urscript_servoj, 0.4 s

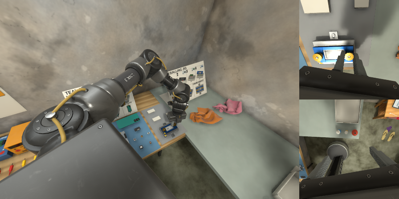R joints -24 145 26 110 -60 41 146, 460 -386 447, 0 0 -100, 0 -100 0, 110. L joints 89 25 -130 86 -50 2 -150, 543 262 43, 0 0 -100, 85 -52 0, 23. Torso joints 818. Base. Head 46 44. Camera 108 59 715, 50 52 -70, 72 -70 0
servoj([-0.4120, 2.5231, 0.4556, 1.9170, -1.0536, 0.7203, 2.5431]) # right
rq_move(0) # right
servoj([1.5596, 0.4400, -2.2653, 1.4950, -0.8686, 0.0378, -2.6176]) # left
rq_move(202) # left
set_torso([0.818])
set_base([0.000, 0.000, 0.0000])
set_head([0.8013, 0.7692])

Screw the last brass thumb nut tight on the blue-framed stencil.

servoj([-0.4099, 2.5220, 0.4560, 1.9200, -1.0539, 0.7195, 2.5447]) # right
servoj([1.5495, 0.4543, -2.2315, 1.4996, -0.8971, 0.0233, -2.4722]) # left
rq_move(167) # left
set_base([0.000, 0.000, -0.0001])
